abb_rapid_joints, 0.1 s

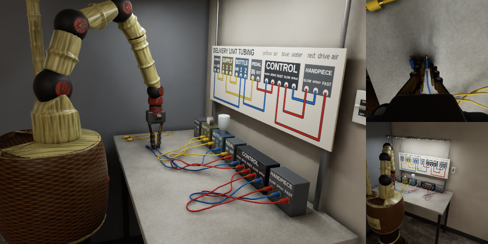R joints -33 22 36 96 0 25 -57, 466 284 21, 0 0 -100, 100 -1 0, 13. Torso joints 257. Base. Camera 128 -1084 516, 32 91 -26, 94 -33 2
MoveAbsJ [-33.0,22.4,36.1,95.9,0.3,25.0,-57.0], vmax, fine, tool0;
g_MoveTo 12.9;
Set_torso [257.5];
Set_base [0.0,0.0,0.0];

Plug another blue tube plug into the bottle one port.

MoveAbsJ [-32.8,19.6,34.8,97.2,0.7,28.0,-56.0], vmax, fine, tool0;
g_MoveTo 0.0;
